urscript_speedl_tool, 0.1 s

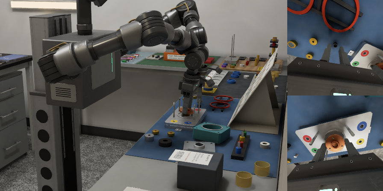R 178 512 1592, -12 99 4, -34 0 -94, 59. L 253 524 1772, 1 100 0, -17 0 -98, 26. Base. Camera 566, 0 28 96, 100 0 0

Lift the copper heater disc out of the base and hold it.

speedl(in_tool([-0.004, -0.001, -0.007, 0.01, 0.35, 0.00]), a=5) # right
rq_move(132) # right
speedl(in_tool([0.000, 0.000, 0.000, 0.00, 0.00, 0.00]), a=5) # left
rq_move(195) # left
set_base([0.000, 0.000, 0.00])
